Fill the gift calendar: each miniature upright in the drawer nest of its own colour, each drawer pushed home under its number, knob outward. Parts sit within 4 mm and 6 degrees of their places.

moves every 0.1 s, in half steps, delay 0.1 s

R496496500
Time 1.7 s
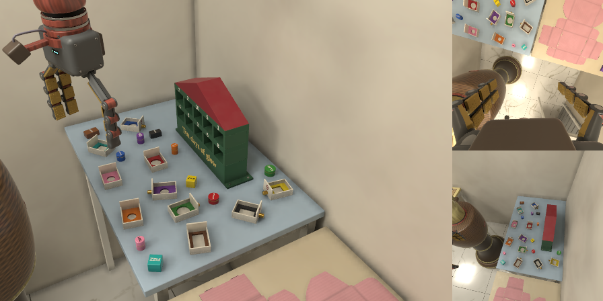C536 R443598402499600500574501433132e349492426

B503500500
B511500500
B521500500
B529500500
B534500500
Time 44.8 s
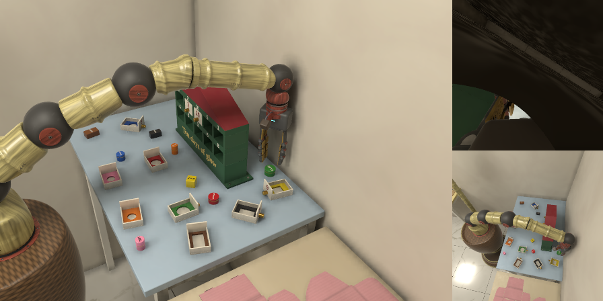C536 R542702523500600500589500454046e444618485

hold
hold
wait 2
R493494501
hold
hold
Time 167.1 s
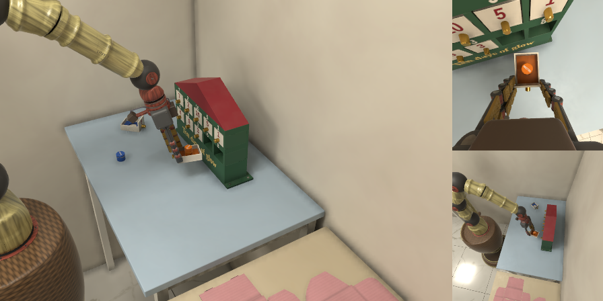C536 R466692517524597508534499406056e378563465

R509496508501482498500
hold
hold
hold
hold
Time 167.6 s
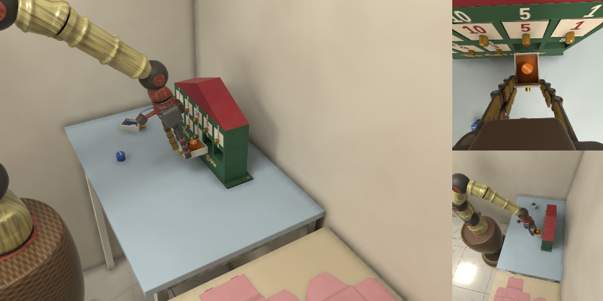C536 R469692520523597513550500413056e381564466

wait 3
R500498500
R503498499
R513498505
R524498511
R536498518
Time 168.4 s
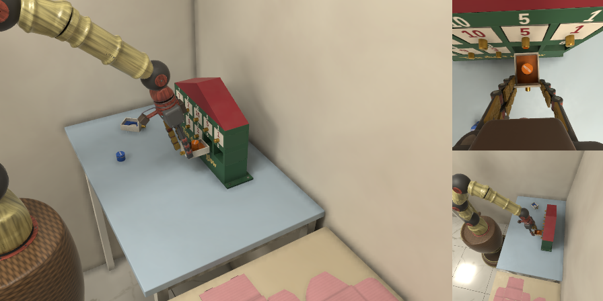C536 R472692521523597513550500413056e382564467

R540498523
R540498523
R533498519
R524498511
R512498507
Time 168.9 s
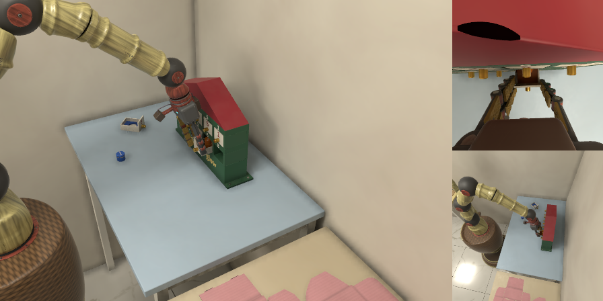C536 R482693527522597512550500413056e391568472

R503498502
hold
hold
R500498500500502500507
hold
R500498500
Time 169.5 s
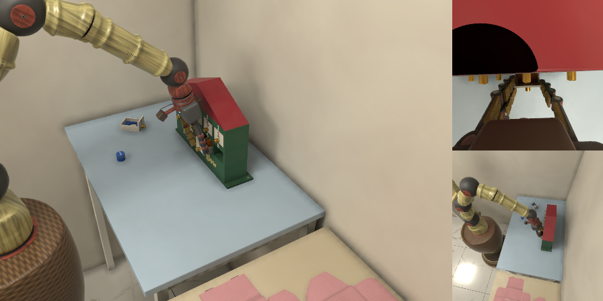C536 R483693527523597513549500413056e392569473

hold
hold
R497496498
R488494493
R477492484
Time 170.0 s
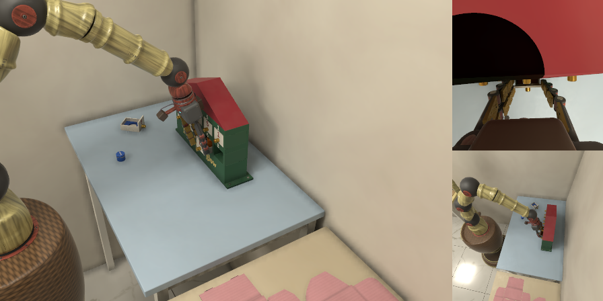C536 R483693527523597512549500413063e392569473

R468488480
R464490478
R479492476500498500500
R498494476
R515496478
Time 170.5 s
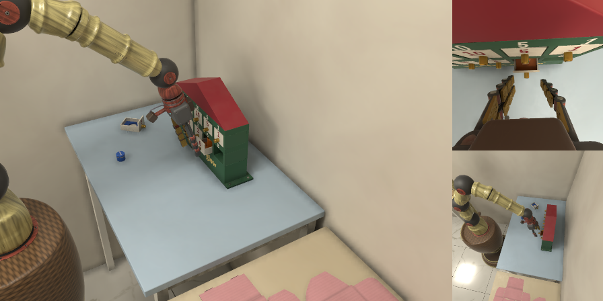C536 R476691523523596513549500413063e386566469

R523498483
R529498498
R531496511
R527496513
R519496511
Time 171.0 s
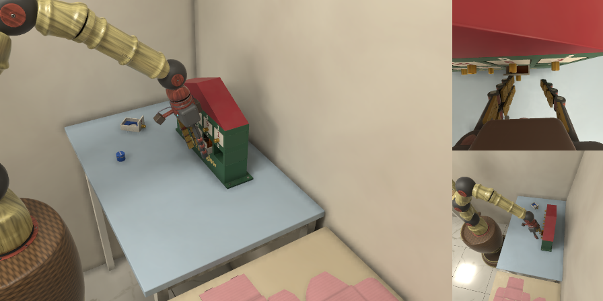C536 R484691521522597513550500413063e391568470

R512496507
R509496505
hold
hold
hold
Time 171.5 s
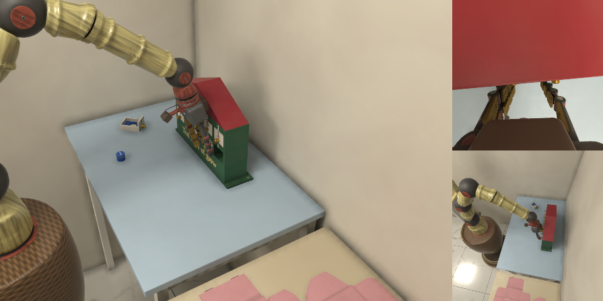C536 R487691523523597513550500413063e393569471

hold
hold
R486496504500492500479
R471496507499480502500
R443496511497460505500
R418496518494442506500
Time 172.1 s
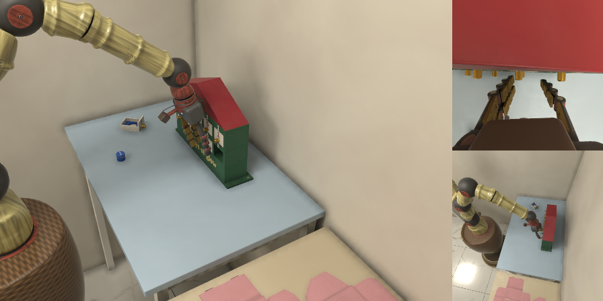C536 R481691524519597515563500422062e390568470

R399498523492428507500
R390498527492418507500
R383506528489412507500
R381512527487412506500
R383520528486412504500
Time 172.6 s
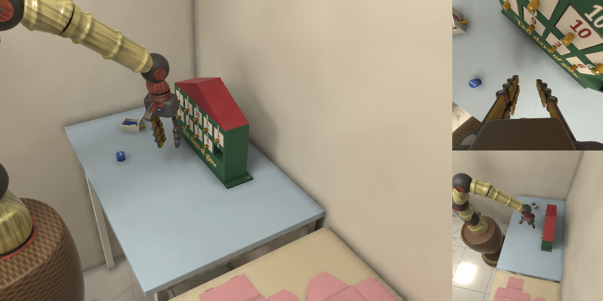C536 R455692531504599514598499479042e383565470

R381526527487412502500
R381526527489412499500
R384522526490414497500
R397518524490426497500
R416514522494442499500
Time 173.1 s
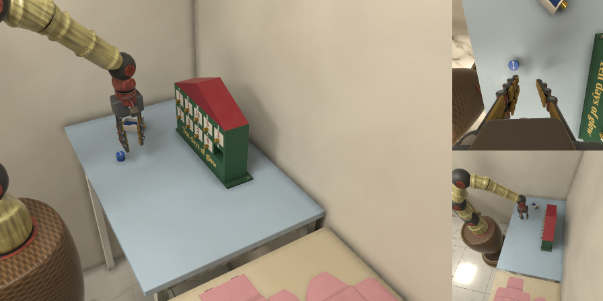C536 R421700539500600502580499560042e372564474

R444510514496462500500e490498517
R468506507500480500500
R486502501
hold
hold
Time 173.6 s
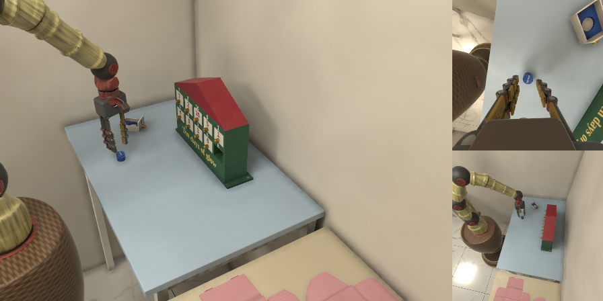C536 R413702542500600500567500574042e369564475

hold
hold
hold
R501496498
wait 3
R502506497e502516504
